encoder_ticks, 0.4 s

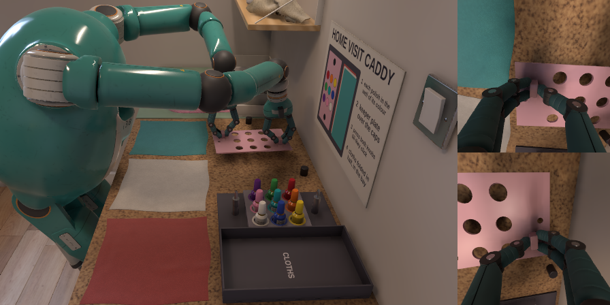R joints 100 16 -72 52 77 -77 53, 606 62 844, 16 7 -98, 98 6 17, 7, tips 0 -12 145, 12 12 146, -12 12 147. L joints 98 55 -85 114 -95 76 86, 423 109 843, 1 0 -100, 100 8 1, 7, tips 0 12 145, 12 -11 146, -12 -11 146. Torso joints 442. Base. Camera 360 -953 1411, 7 85 -52, 100 -6 3
3183,2230,1224,2637,2919,1173,2651,7,0,-12,145,12,12,146,-12,12,147,3163,2668,1076,3344,968,2912,3022,7,0,12,145,12,-11,146,-12,-11,146,442,0,0,2048

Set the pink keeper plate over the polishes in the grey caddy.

3203,2318,1226,2728,2957,1142,2662,0,0,2,138,12,-1,141,-12,-1,141,3222,2623,1096,3317,1023,2945,3039,0,0,-3,138,12,1,141,-12,1,141,442,0,0,2048
